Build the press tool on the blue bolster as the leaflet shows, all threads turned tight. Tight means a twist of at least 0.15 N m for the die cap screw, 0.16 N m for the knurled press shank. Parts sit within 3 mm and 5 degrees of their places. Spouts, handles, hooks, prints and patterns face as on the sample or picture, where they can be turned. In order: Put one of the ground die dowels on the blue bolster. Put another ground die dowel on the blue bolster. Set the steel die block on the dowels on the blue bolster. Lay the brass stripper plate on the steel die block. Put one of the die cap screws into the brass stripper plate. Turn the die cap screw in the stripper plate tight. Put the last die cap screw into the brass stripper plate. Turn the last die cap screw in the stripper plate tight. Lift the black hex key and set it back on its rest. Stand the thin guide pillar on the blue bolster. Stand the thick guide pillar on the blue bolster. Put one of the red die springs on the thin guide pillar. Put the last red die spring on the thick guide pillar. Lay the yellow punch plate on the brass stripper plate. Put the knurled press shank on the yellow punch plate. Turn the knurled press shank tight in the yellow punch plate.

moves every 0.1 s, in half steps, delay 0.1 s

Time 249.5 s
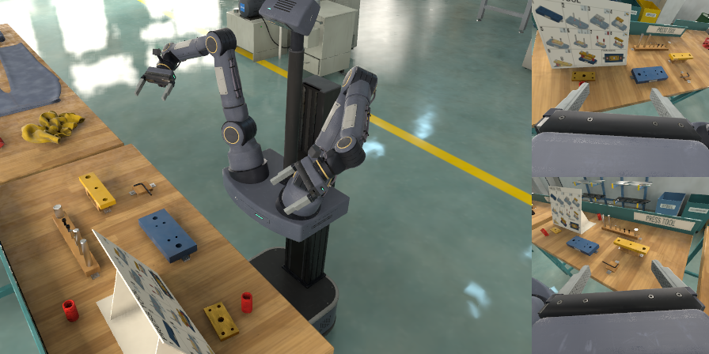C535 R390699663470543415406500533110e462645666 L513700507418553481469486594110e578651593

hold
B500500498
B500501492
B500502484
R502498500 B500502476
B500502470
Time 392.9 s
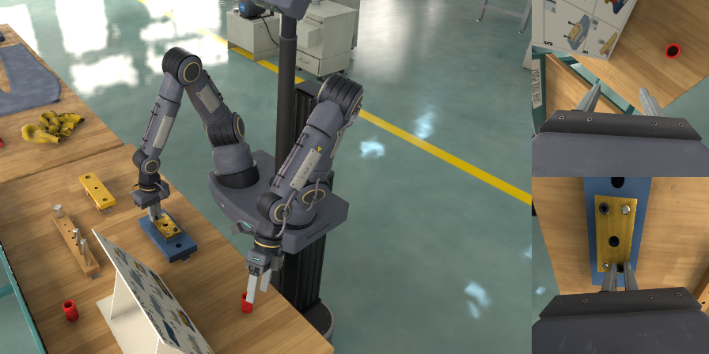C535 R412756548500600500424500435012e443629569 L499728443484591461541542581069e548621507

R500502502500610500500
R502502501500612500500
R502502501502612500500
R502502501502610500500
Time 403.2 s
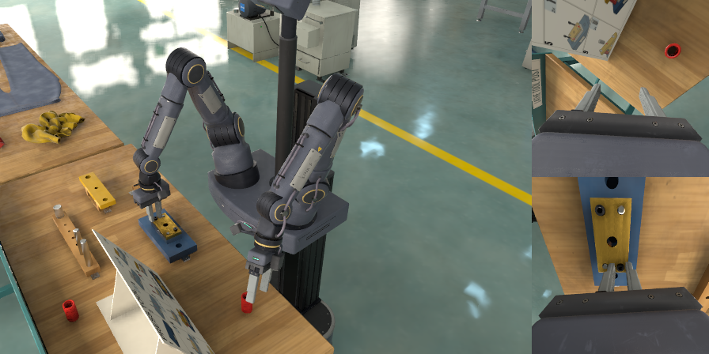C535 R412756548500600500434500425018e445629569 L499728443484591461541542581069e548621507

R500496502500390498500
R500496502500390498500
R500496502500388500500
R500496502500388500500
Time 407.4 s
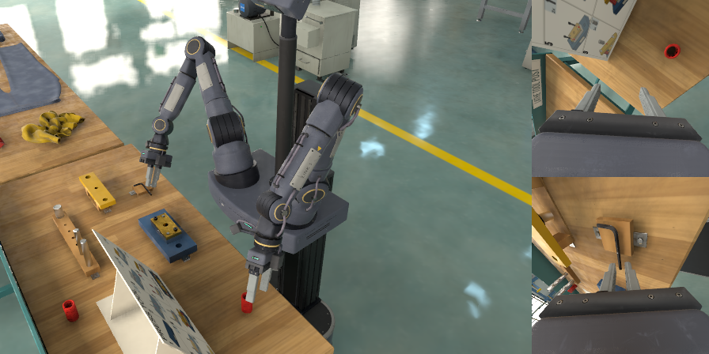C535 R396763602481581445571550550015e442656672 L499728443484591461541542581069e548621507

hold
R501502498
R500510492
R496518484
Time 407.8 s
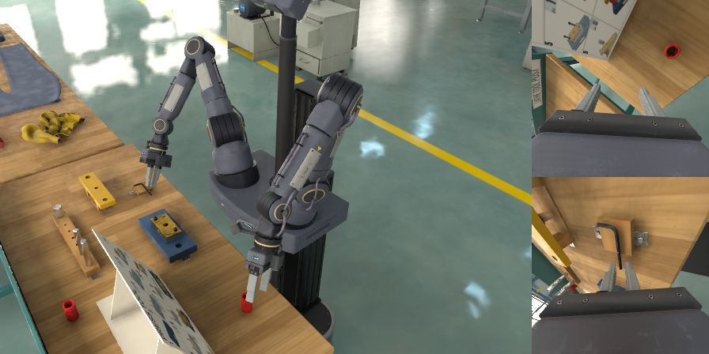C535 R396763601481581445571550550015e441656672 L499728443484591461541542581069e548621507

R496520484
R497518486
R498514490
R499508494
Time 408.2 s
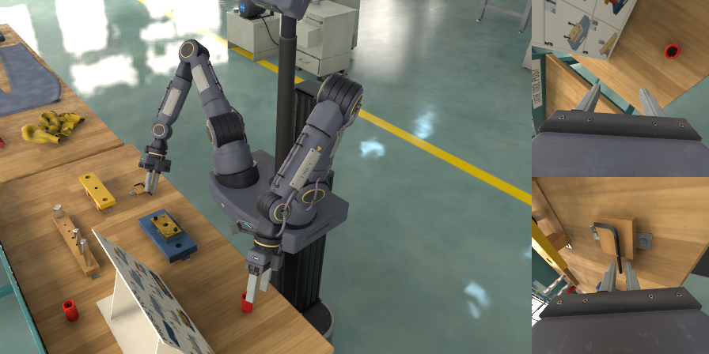C535 R395767598481581445571550550015e435659671 L499728443484591461541542581069e548621507

R501504498
R501502498500500500485
hold
hold
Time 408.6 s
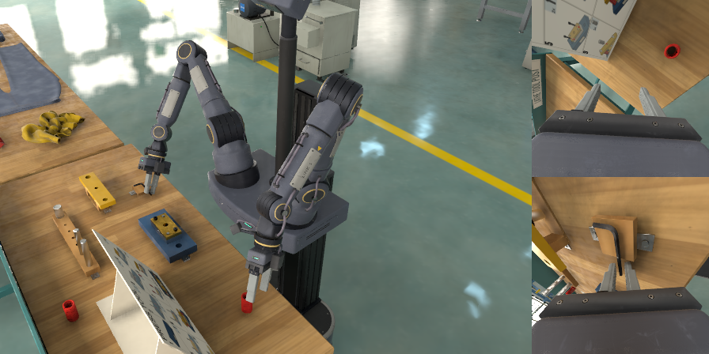C535 R395768598481581445571550550015e434659670 L499728443484591461541542581069e548621507

hold
hold
hold
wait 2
R502480501501502496500
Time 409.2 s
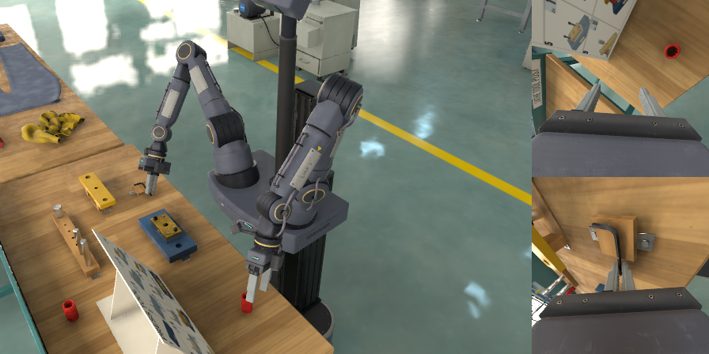C535 R395768597481581445571550550005e434659670 L499728443484591461541542581069e548621507

R504460499503504489500e511450470
R509448487507506478500e501428446
R517448469507510469500e489426429
R524458449508512465500e474438418
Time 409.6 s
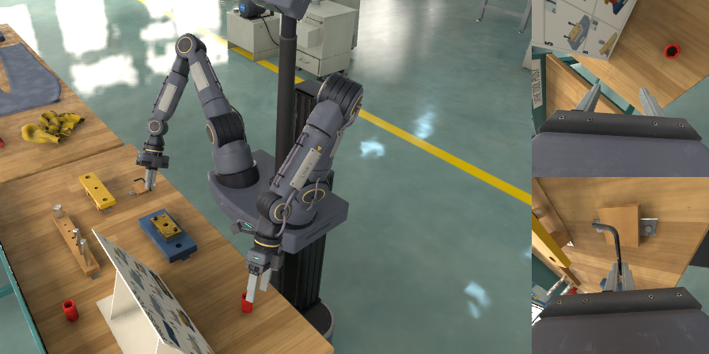C535 R396762597486584448576543549005e435651664 L499728443484591461541542581069e548621507

R533472432509512463500e462456419
R534476422511512462500
R534478422510514465500
R535478424510514465500
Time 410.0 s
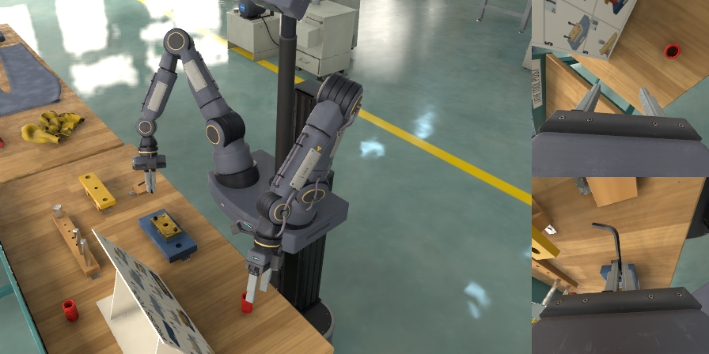C535 R401755584505589454589517543005e428640647 L499728443484591461541542581069e548621507

R537478423509512463500
R535478424509512463500
R536476421509514463500
R535476424508514465500
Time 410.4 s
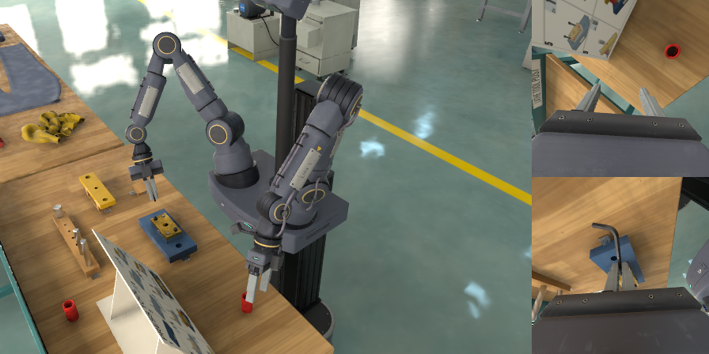C535 R408750567525588459593490535005e419640636 L499728443484591461541542581069e548621507

R536474421508512465500
R535476424510512465500
R534474422510512465500
R534474422509514463500
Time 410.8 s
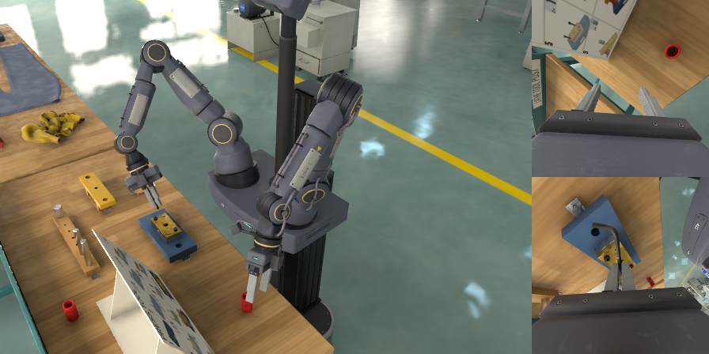C535 R416745549545581462589461523005e410644626 L499728443484591461541542581069e548621507

R534474422509514463500
R535474424508514465500
R534476422508514465500
R536480421509512463500
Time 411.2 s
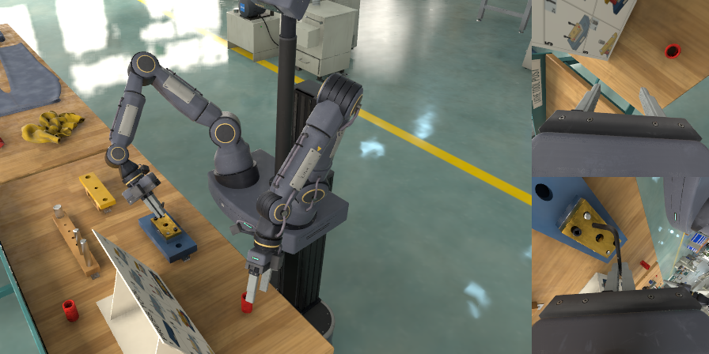C535 R423740532561569462577438511005e402651616 L499728443484591461541542581069e548621507

R537488423509512463500
R529506441508512467500
R522522462507512469500
R512530481504510476500
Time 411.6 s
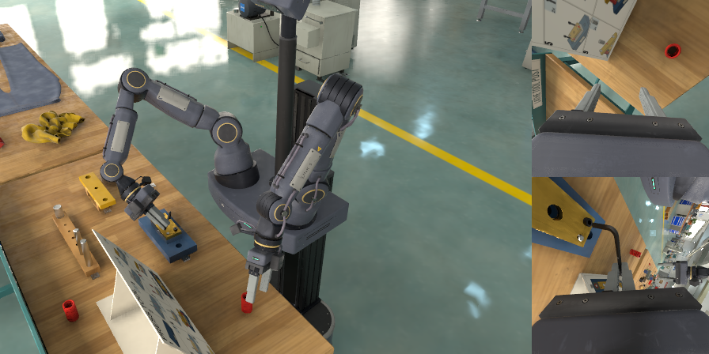C535 R429738518573556461561421501005e395660604 L499728443484591461541542581069e548621507

R505528495504508484500
R502522501502504491500
R502516501
R500508502
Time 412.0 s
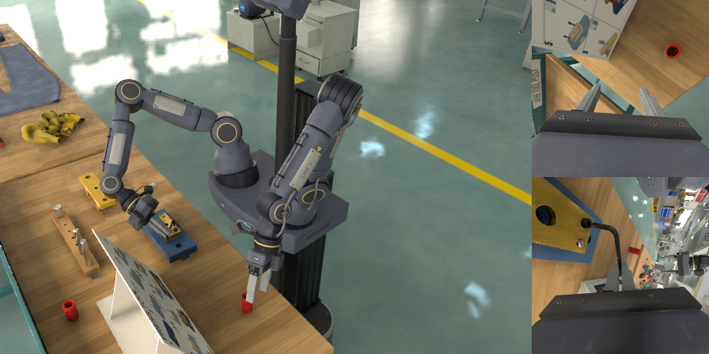C535 R431745516578547458550413496005e391669602 L499728443484591461541542581069e548621507

R500502502
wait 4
R500498502
hold
hold
hold
R506500501500496500500
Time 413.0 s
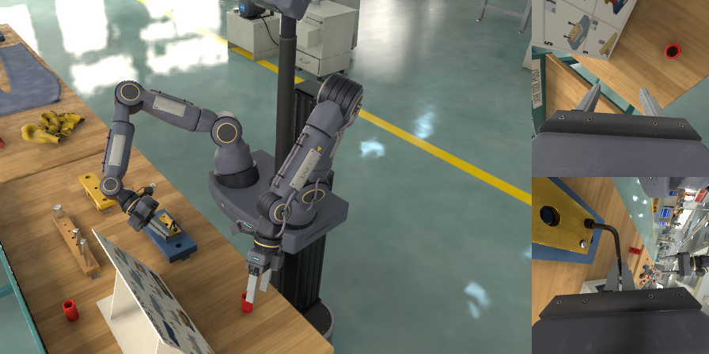C535 R430745516578547458550413496005e390670602 L499728443484591461541542581069e548621507

R511502502500492498500
R511502502498490499500
R511500502498490499500
R508500500498492500500
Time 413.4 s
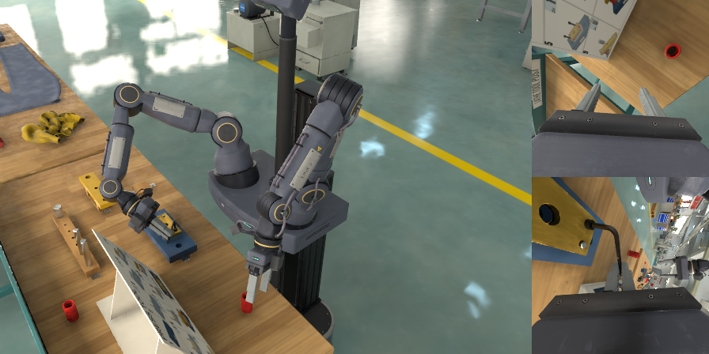C535 R432746516580546462549413499005e390671600 L499728443484591461541542581069e548621507

R506500501
R502502501500498500500
R502506501
R502508501
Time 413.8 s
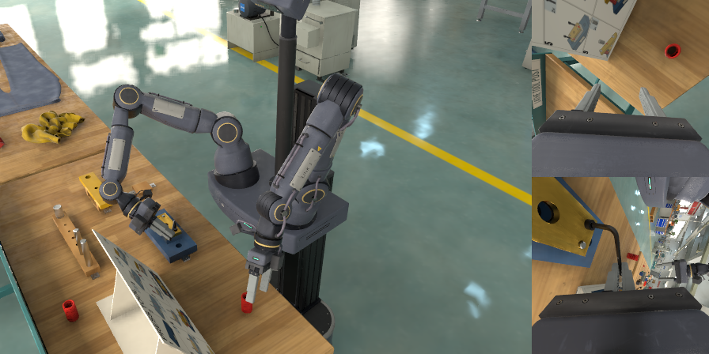C535 R433747516582546465549413501005e390672599 L499728443484591461541542581069e548621507

R500506502
hold
hold
hold
R500502502
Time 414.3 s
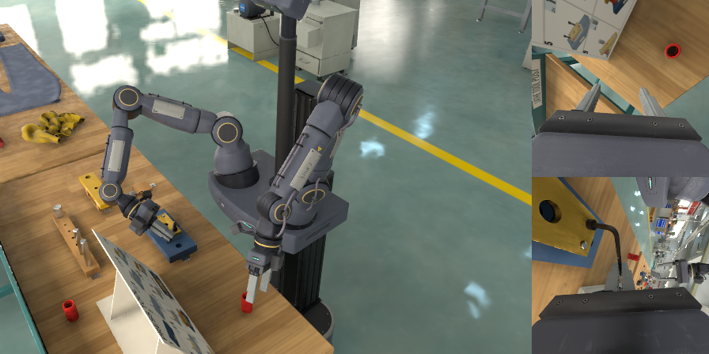C535 R433747515582546465549413500005e390673598 L499728443484591461541542581069e548621507

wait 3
R500504502
hold
hold
R496500501496506501500
R494500499497510503500
R496498499497508503500
R502498500
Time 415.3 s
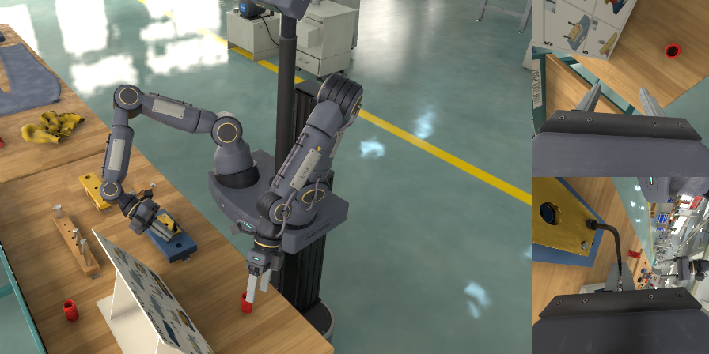C535 R432747515580546462549413499005e390673599 L499728443484591461541542581069e548621507

R504498501
R503498503
R501498506
R499500506
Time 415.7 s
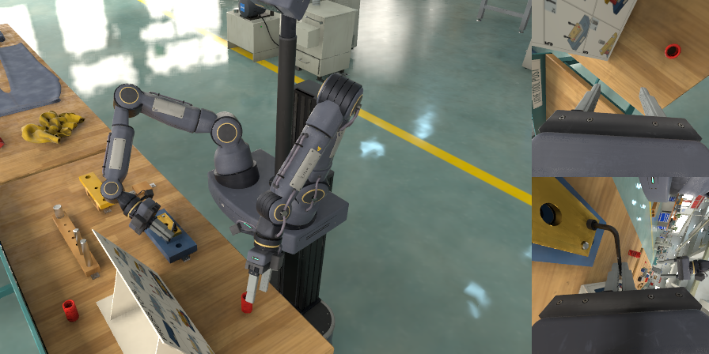C535 R432747515579546460550413499005e390672600 L499728443484591461541542581069e548621507

R497500503
hold
R498502500
R502504501500500500500
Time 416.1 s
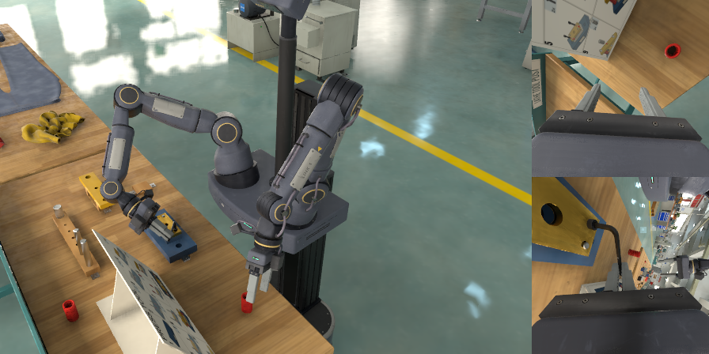C535 R431747516580546460549413499005e390672601 L499728443484591461541542581069e548621507

R502502501
hold
hold
R492498502500516500500
R482498502500530500500
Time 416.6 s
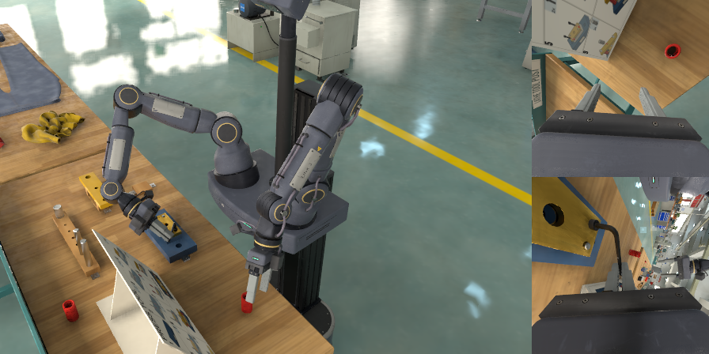C535 R432748516580546460549413499005e389673600 L499728443484591461541542581069e548621507

R477498506500538500500
R477498506500538500500
R477500508502538500500
R477500508502538500500
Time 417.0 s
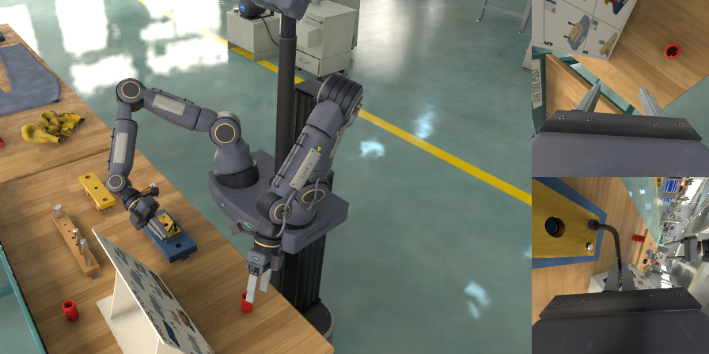C535 R427748516568545442547413487005e390671610 L499728443484591461541542581069e548621507

R480498509502532500500
R485498508502524500500
R491498506502514500500
hold
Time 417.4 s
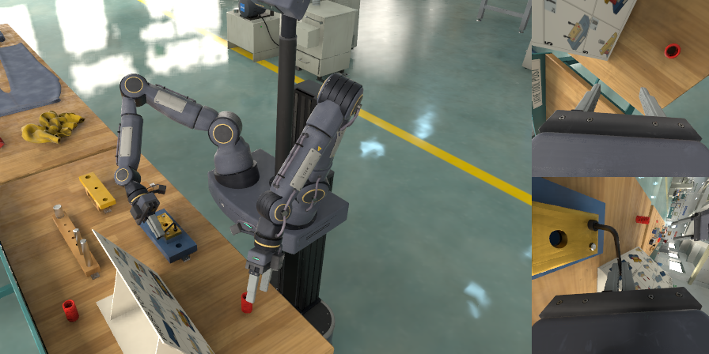C535 R424748517554545429544413478005e391672619 L499728443484591461541542581069e548621507

R497498503502504500500
hold
hold
R502498501502494500500
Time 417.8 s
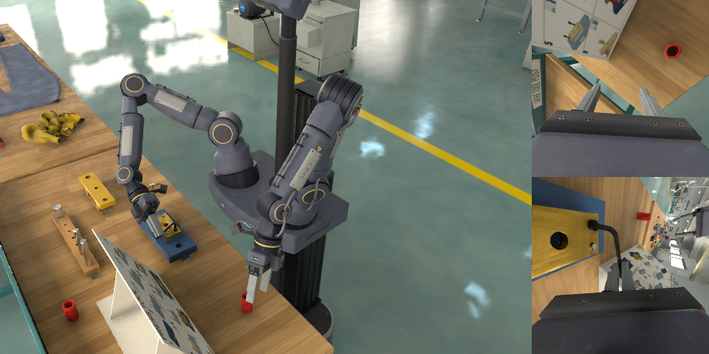C535 R423748517552545428543413477005e391672620 L499728443484591461541542581069e548621507

R508500498502486500500
R506498501502488500500
R504498501500494500500
R502494501
